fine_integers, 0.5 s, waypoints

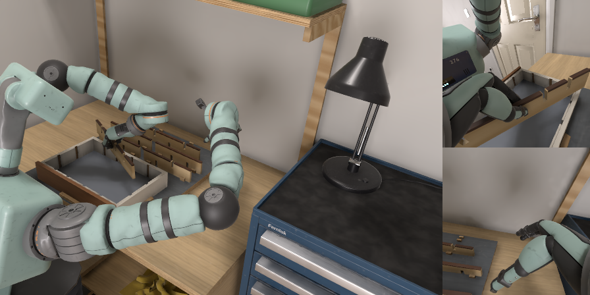R 670 -228 213, 13 53 -84, 97 -26 -2, 81, tips 13 -10 103, 18 89 104, 3 90 105. L 493 52 150, 22 49 -84, 90 -43 -1, 3, tips 12 -29 105, 14 -44 105, 3 -46 105. Base. Camera -238 -817 839, 72 46 -52, 58 -81 8
67018,-22796,21324,-21540,-16397,-6309,8060,1267,-1040,10329,1780,8909,10424,341,8971,10525,49304,5189,15024,-23317,-14664,-6666,346,1215,-2883,10495,1380,-4427,10539,305,-4552,10478,0,0,0

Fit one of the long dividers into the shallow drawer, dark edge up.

67047,-22799,21335,-21545,-16403,-6308,8060,1258,-1032,10331,1785,8896,10429,337,8961,10529,45214,4971,15055,-19749,-18355,-5633,0,1414,-4383,9994,1627,-3207,10054,312,-4409,10407,-12,-3,0
